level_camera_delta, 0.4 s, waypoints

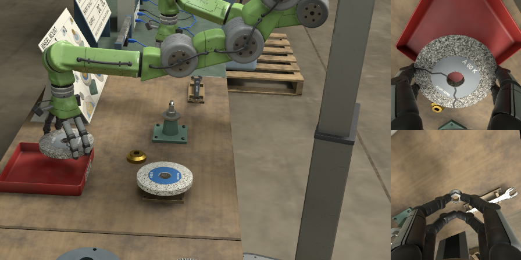R -57 754 1978, 0 100 0, 48 0 88, 14, tips 18 -15 146, 18 16 146, -18 7 142, -18 -4 143. L -314 812 1474, 2 100 0, -66 1 75, 126, tips 19 76 145, 18 -78 143, -18 -77 143, -18 76 144. Base. Camera 895, 3 45 89, 100 -6 0

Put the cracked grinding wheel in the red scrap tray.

R500500500501500499486t500514494i501475488m500488495r500512493 L464517473500500502498t499488504i501518506m501517506r501483506 B500500500
